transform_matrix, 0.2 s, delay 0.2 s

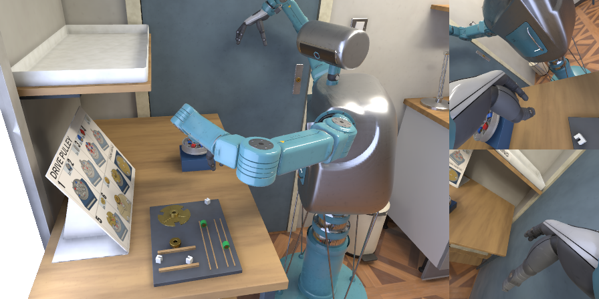R 417 -366 383, 0 0 -100, 100 0 0, 96, tips 15 -12 123, 21 106 124, 4 106 125. L 427 219 108, -1 -4 -100, 53 85 -4, 10, tips 15 -29 124, 15 -65 126, 6 -43 74. Base. Camera 215 1153 694, 17 -86 -48, -98 -21 2
right matrix: 0.000 1.000 0.000 0.417 1.000 0.000 0.001 -0.366 0.001 0.000 -1.000 0.383; gripper: 0.096; thumb: 0.015 -0.012 0.123; index: 0.021 0.106 0.124; middle: 0.004 0.106 0.125
left matrix: -0.847 0.531 -0.015 0.427 0.531 0.846 -0.039 0.219 -0.008 -0.041 -0.999 0.108; gripper: 0.010; thumb: 0.015 -0.029 0.124; index: 0.015 -0.065 0.126; middle: 0.006 -0.043 0.074
base: 0.000 0.000 0.000

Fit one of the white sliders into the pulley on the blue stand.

right matrix: 0.000 1.000 0.000 0.418 1.000 0.000 0.000 -0.366 0.000 0.000 -1.000 0.383
left matrix: -0.858 0.514 0.007 0.447 0.513 0.858 -0.007 0.292 -0.010 -0.003 -1.000 0.070; thumb: 0.015 -0.028 0.124
